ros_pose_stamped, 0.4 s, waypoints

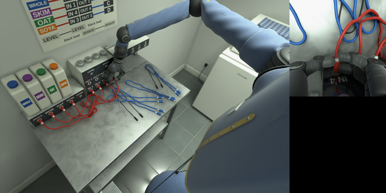R 839 -192 34, 11 20 -97, 16 96 22, 6, tips 0 -17 159, 15 8 160, -15 14 160. Base. Camera 244 391 898, 31 -55 -77, -80 -59 10
pose: {position: {x: 0.8395, y: -0.1923, z: 0.0344}, orientation: {x: 0.084, y: 0.990, z: 0.106, w: 0.046}}
gripper: {position: 0.0056}
thumb: {thumb_x: 0.0000, thumb_y: -0.0175, thumb_z: 0.1593}
index: {index_x: 0.0152, index_y: 0.0076, index_z: 0.1600}
middle: {middle_x: -0.0152, middle_y: 0.0136, middle_z: 0.1595}
base: {forward: 0.0000, left: 0.0000, turn_left: 0.000}

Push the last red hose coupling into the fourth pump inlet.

pose: {position: {x: 0.8506, y: -0.1940, z: 0.0344}, orientation: {x: 0.082, y: 0.990, z: 0.105, w: 0.047}}
gripper: {position: 0.0000}
thumb: {thumb_x: 0.0000, thumb_y: -0.0014, thumb_z: 0.1493}
index: {index_x: 0.0152, index_y: -0.0055, index_z: 0.1531}
middle: {middle_x: -0.0152, middle_y: 0.0025, middle_z: 0.1538}
base: {forward: 0.0001, left: -0.0001, turn_left: 0.000}
